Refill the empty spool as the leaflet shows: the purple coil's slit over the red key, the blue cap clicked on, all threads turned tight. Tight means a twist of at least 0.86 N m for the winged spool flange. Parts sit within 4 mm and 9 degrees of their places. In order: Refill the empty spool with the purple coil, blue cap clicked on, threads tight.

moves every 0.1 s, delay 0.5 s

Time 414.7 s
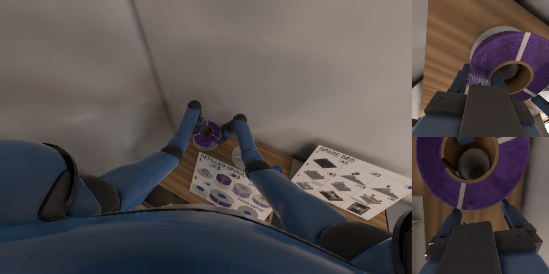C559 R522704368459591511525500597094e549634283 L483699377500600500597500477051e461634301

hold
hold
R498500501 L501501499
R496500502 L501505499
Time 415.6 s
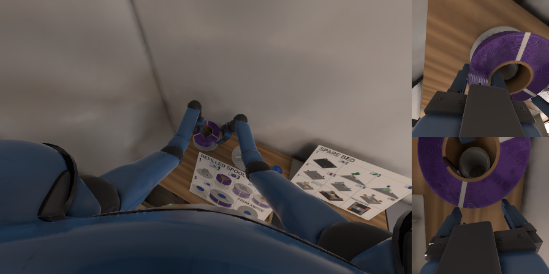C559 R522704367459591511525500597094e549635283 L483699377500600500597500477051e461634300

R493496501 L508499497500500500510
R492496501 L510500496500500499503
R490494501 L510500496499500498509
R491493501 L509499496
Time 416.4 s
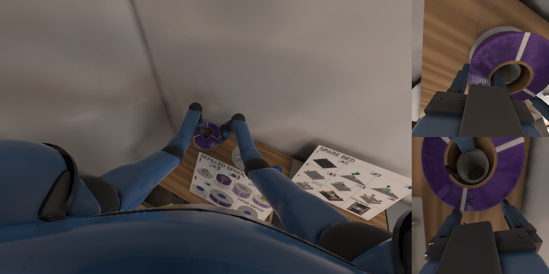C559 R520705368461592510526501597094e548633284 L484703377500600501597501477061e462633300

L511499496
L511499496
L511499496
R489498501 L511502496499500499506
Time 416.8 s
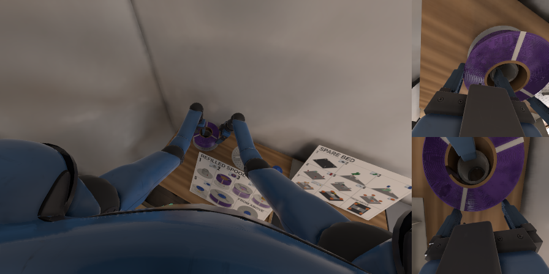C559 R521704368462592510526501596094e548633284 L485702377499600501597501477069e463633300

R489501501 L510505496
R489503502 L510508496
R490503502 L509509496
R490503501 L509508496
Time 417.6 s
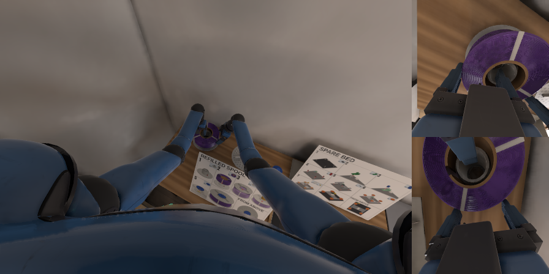C559 R521706368462592510527501596094e548633285 L486704377499600500597502477076e463633301

hold
hold
hold
hold
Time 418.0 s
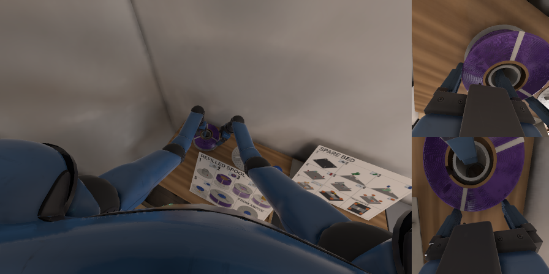C559 R521709368462592510527501596094e548632286 L486708377499600500597501477075e463632302

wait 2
R490495501500499504500 L508499497499500499500
R490496501499499505500 L508499497498500499500
R490498502 L508501497498500499500
R490500501 L508504496
R490500501 L508505496
R491499501 L508504497
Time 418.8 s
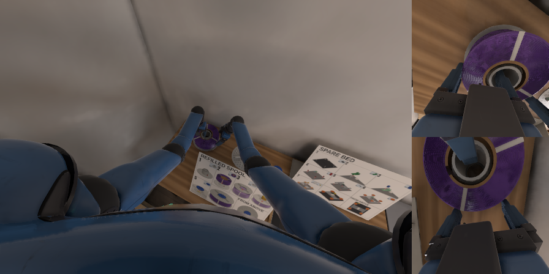C559 R521710368462592510526501596094e548632286 L486709377499600500597501477075e463632302

R493497501 L506501497
R496497500 L504501498
R498497500 L501501499
R501497500 L499501499500500499511
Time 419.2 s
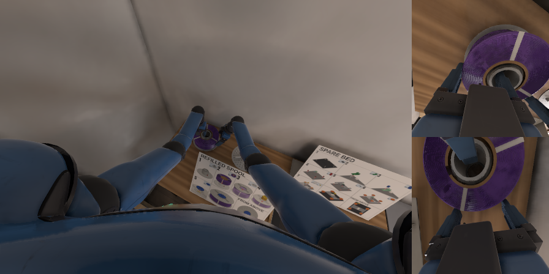C559 R521711368461592508527503596094e548630288 L486710377498600498597501477075e464630303

R503498499
R505499498
hold
hold
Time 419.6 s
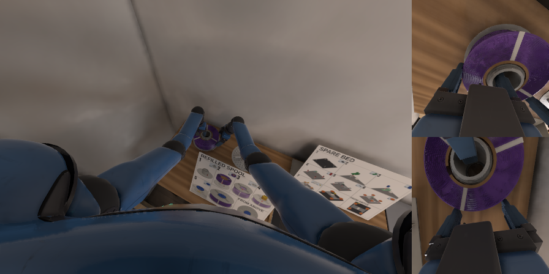C559 R521712368460591508527503596094e548629289 L486711377499600498597501477073e464630305

hold
hold
hold
hold
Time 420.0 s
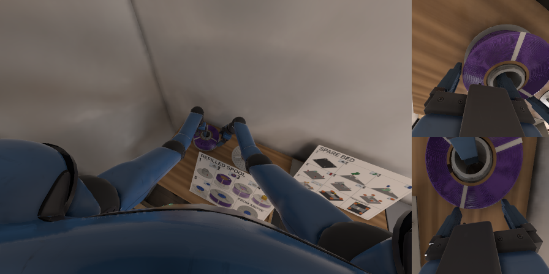C559 R522711368458590509526503597094e549630288 L486711377499600498597500477084e464630305

R498499500 L500496500500500500488
R496499501 L500494500
R494499501 L502496499
R493499501 L505499498
R493500501 L506500498
R491499502 L508499498
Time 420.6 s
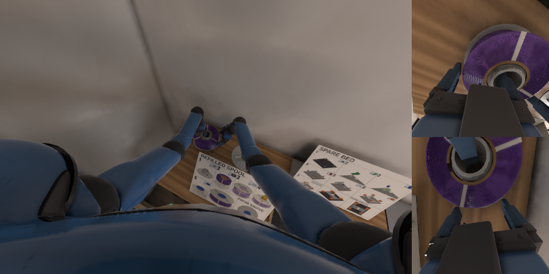C559 R522711368458590509526503597094e550630288 L486711377499600498597500477084e464630304

R491497502 L509497498
R491494501 L509496498
R490492501 L508495498
R490490502 L508494498
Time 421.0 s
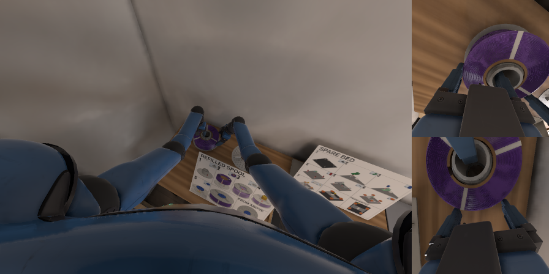C559 R521711368459591509526502597094e549630288 L486709377499600498597501478074e464631304

L509495498500500498507
R491493501 L509497497
hold
hold
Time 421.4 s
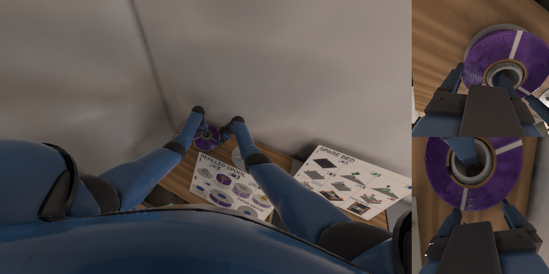C559 R521711368460591508526503597094e548630288 L486709376498600498597502477075e464631303

hold
hold
hold
L508498498
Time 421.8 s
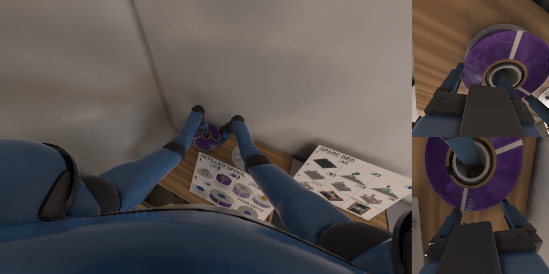C559 R521710368461592508526503597094e548630288 L486708376498600498597502477075e464631303

R490495502
R490497503502500503500 L508500499
R491499503 L508503499
R491499502 L509503498
R491499502 L508502498
R493497501 L506500498
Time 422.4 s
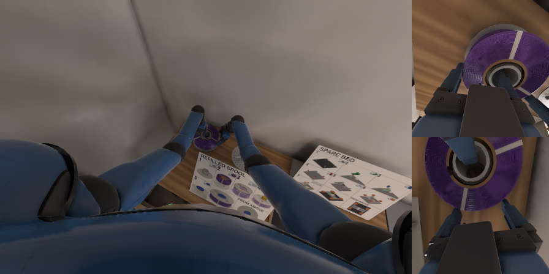C559 R521710368461592508526503597094e548630287 L486708376498600498597502477075e464631303

R496497500 L504500499
R499497500 L501500500
R501497500 L499500500501500498510
R503498500 L499500500
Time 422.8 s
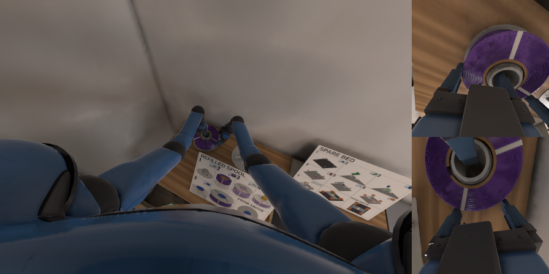C559 R521711368461592508526503596094e548630288 L486709376498600498597502477076e464630303

R505499499 L499500500500500500500
hold
R501500499
hold
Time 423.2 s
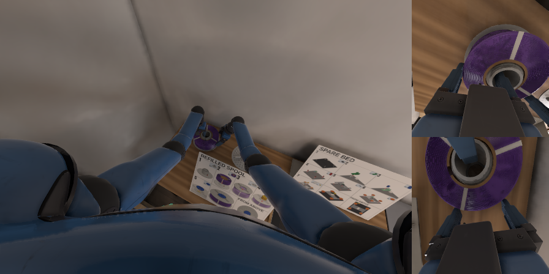C559 R521711368460591509526502596094e548630288 L486710377498600498597501477073e464630304

hold
hold
hold
R505493500500500499500 L500492500
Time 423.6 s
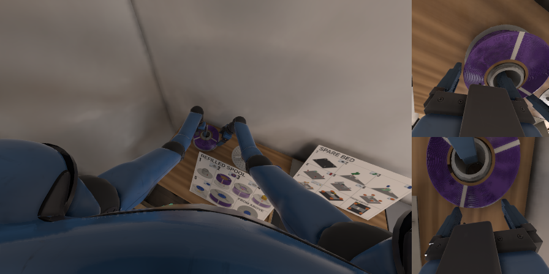C559 R522710368458590509526502597094e549631287 L485710377500600499597500477084e463631304

R510486499500500497500 L501483500
R515479497500498495500 L501475499
R518471496500495493500 L502469500501501500503
R520463494499490489500 L510465505504506499500
R521458492498485486500 L518464509506510498505
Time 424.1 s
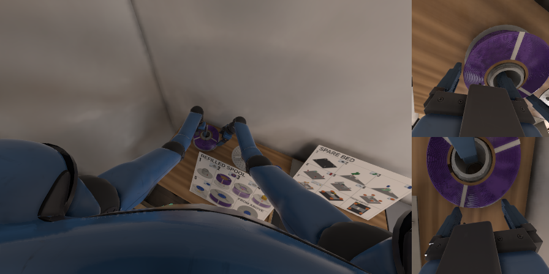C559 R522710368458590509526502597094e550631287 L485710377500600498597500477084e463631304

R521456492498483486500 L524461512508513497500
R522456493499484486500 L529458514509515496508
R520461494500486487500 L531457514510516496500
R516467495500487489500 L529458513510515495500
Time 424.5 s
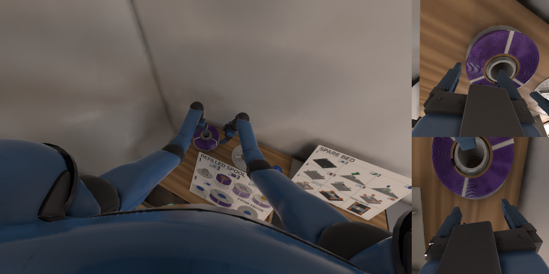C559 R528701367465593508522500597094e551634283 L486699377500600499597500477084e463633301

R511474496500490492500 L526463511508513495500
R507483497500494494500 L521470509506511496500
R504492499500497497500 L515478507504508497500
L510485505503505497500
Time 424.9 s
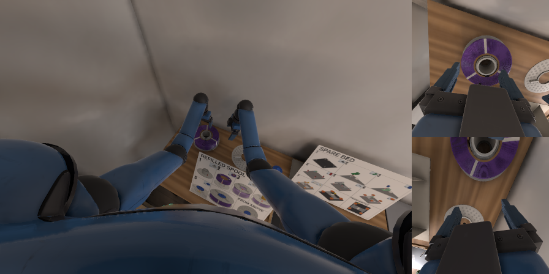C559 R538682364484599500499499600094e550634284 L496682382505599511591500458092e466632301

L506493503
hold
L500500499500500500500
hold
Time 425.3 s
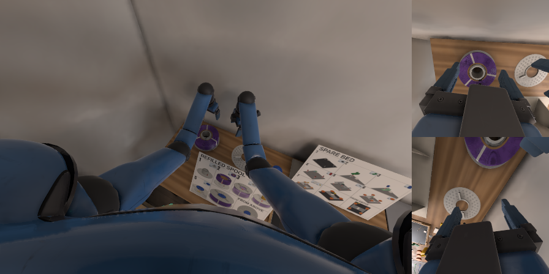C559 R543671362498600500485500599094e549633285 L508665387515597521580500440092e469629303

B499499500
B497497503
L500499500 B494492509
B489485515
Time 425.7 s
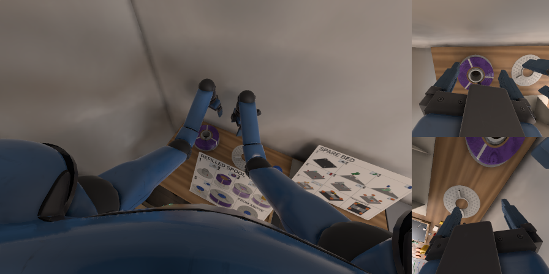C559 R544670362498600499484500599094e549633285 L511662389519595523577500437092e470628304

B485479521
B481474526
B478469531
B475465535
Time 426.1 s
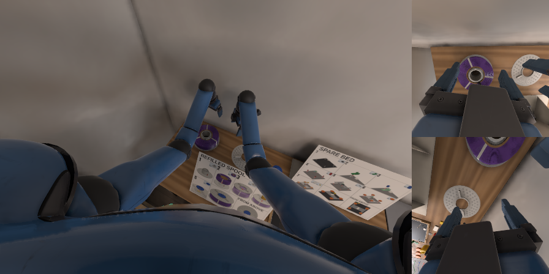C559 R544670362498600499484500599094e549633285 L511662388519595523577500437092e470628304

B473462539
B472460541
B471458543
B471457543
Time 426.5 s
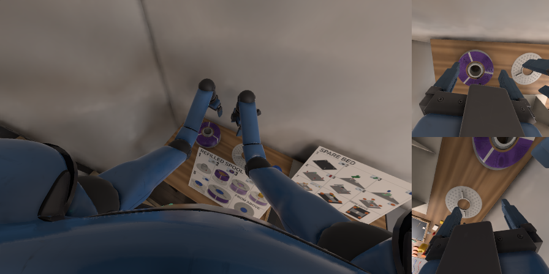C559 R544670362498600499484500599094e549633285 L511662388519596523577500437092e471628304

B470457543
B471458543
B472460541
B474463538
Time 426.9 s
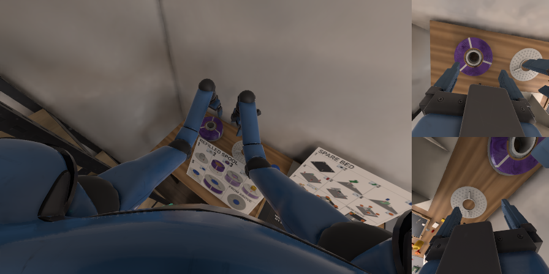C559 R544670362498600499484500599094e549633285 L511661389519595523577500437092e471628304

B476467534
R499500501 B479471530
B483476525
B486481520
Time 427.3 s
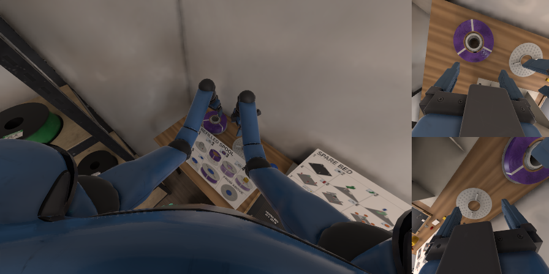C559 R544670362498600500484500599094e549633286 L511661389519595523577500437092e470628305

B490487514
B494492508
hold
hold
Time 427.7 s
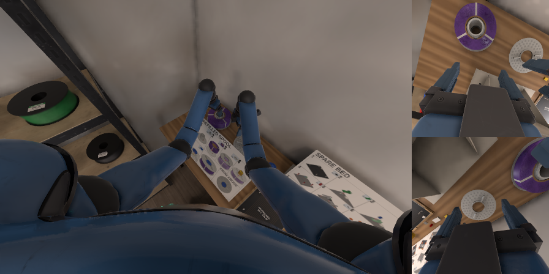C559 R544670362498600500484500599094e549633285 L511661389519595523577500437092e470628303

hold
hold
hold
hold
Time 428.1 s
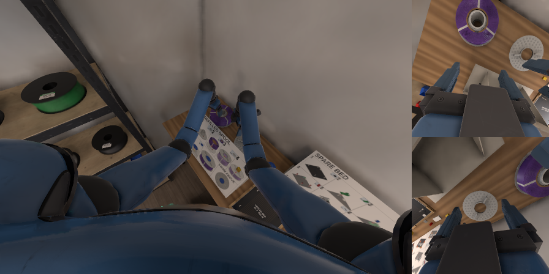C559 R543670362498600500484500599094e548633286 L511661389519595523577500437092e470628305

hold
hold
hold
hold
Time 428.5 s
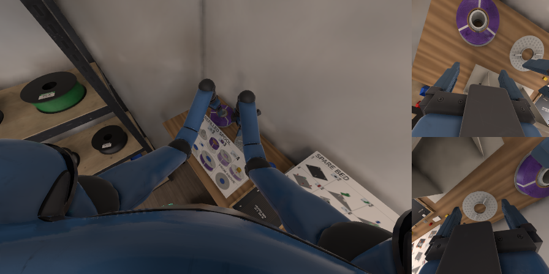C559 R544670362498600499484500599094e549633285 L511662388519596523577500437092e471628304

R505505501
R512511502
R520517503
R526522505
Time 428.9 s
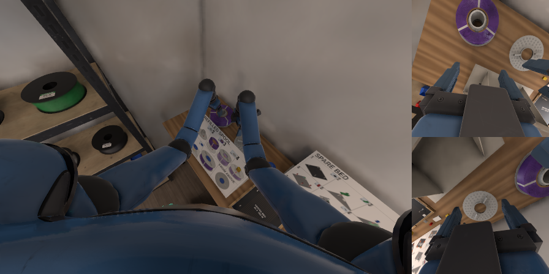C559 R544670362498600500484500599094e549633286 L511661389519595523577500437092e470628305

R530527506500500499500
R532529507
R533530507501500499500
R533530507
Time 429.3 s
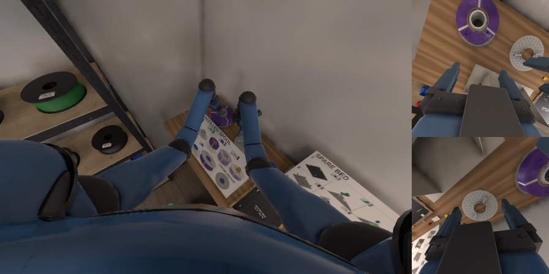C559 R546673362498600499484500599094e550633285 L511661389519595523577500437092e470628304

R529531504501498499500
R524531500501495499500
R518530497501492499500
R513528495500491500500
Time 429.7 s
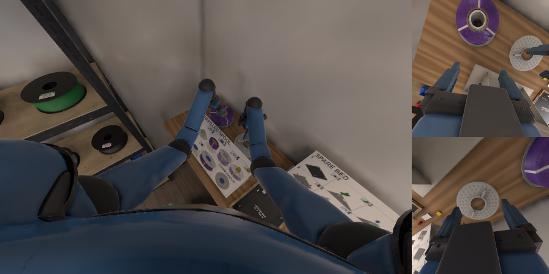C559 R559684365499600499484501599094e555632286 L511661389519595523577500437092e470628304

R507522495500492500500
R504515496501493500500
R502508497
hold
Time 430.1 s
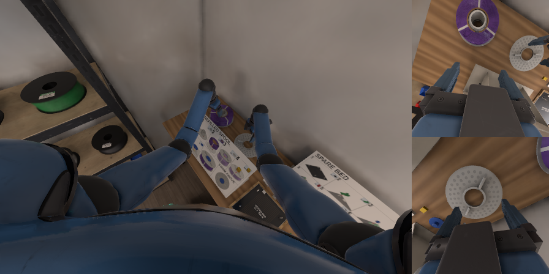C559 R572699366500600500480500598094e561630288 L511661389519595523577500437092e470628304

hold
hold
hold
hold
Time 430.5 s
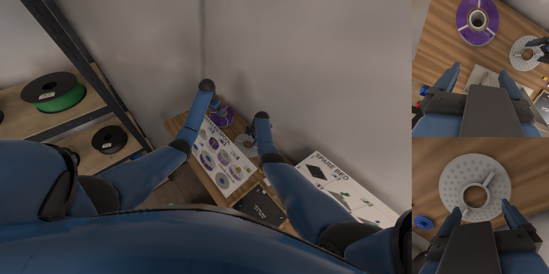C559 R576709364499600500468500595094e563629288 L511661388519595523577500437092e470628304

hold
hold
hold
R499500500
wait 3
R498505496
R497512492
R497517492
R498518495500500499496
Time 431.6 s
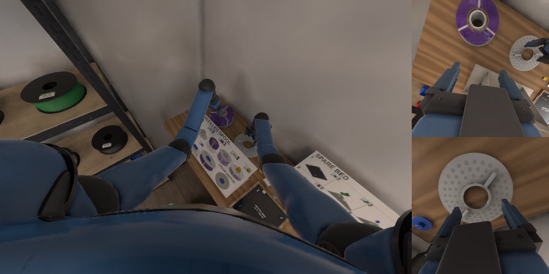C559 R576710364500600500467500594094e563629288 L511661389519595523577500437092e470628304

R499516498
R500511500
R501505500
hold
